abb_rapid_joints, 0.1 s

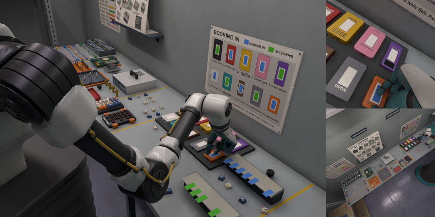R joints 24 15 85 11 -87 34, 524 -335 41, -16 28 -95, 81 -51 -29, 10, tips 15 30 124, 15 65 126, 6 44 75, -10 40 67, -21 39 59. Torso joints 376. Base. Camera -220 -528 634, 77 41 -49, 47 -88 1
MoveAbsJ [24.2,15.4,84.8,10.6,-86.8,34.0], vmax, fine, tool0;
g_MoveTo 9.5;
Set_thumb [15.3,29.8,124.5];
Set_index [15.0,65.2,125.8];
Set_middle [6.1,43.5,74.5];
Set_ring [-9.8,40.0,66.6];
Set_little [-20.9,39.4,59.4];
Set_torso [375.7];
Set_base [0.0,0.0,0.0];

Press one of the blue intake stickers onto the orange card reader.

MoveAbsJ [24.1,15.2,83.1,10.6,-85.1,33.7], vmax, fine, tool0;
g_MoveTo 9.3;
Set_thumb [15.3,30.0,124.4];
Set_index [15.1,64.1,125.6];
Set_middle [6.1,43.5,75.1];
Set_ring [-9.9,40.0,66.7];
Set_little [-20.6,39.4,59.4];
Set_base [0.1,0.2,0.0];
